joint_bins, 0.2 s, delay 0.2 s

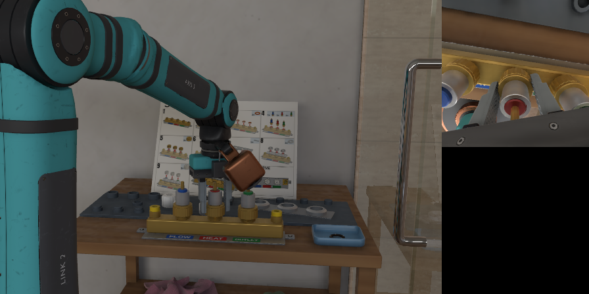R joints 32 -3 112 0 70 139, 529 -291 68, 0 0 -100, 15 -99 0, 45. Camera -603 -155 421, 97 -13 -19, -13 -99 1

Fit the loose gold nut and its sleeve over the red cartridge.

128 128 127 128 129 128 72
